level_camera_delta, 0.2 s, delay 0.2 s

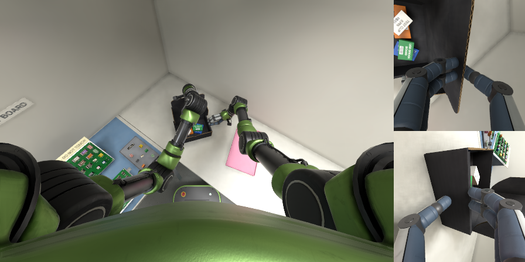R 99 837 488, -85 46 -25, -44 -89 -13, 26, tips 0 -22 146, 12 22 147, -12 22 147. L -53 622 529, -14 87 48, -24 -50 83, 0, tips 0 8 143, 12 -9 145, -12 -9 145. Base. Head 0 63. Camera 903, 0 89 45, 100 0 0

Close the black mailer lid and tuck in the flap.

R499506498500500499485t500500499i500486496m500486496 L504506487551499515499t500484492i500513494m500512495 B500500500 E501500
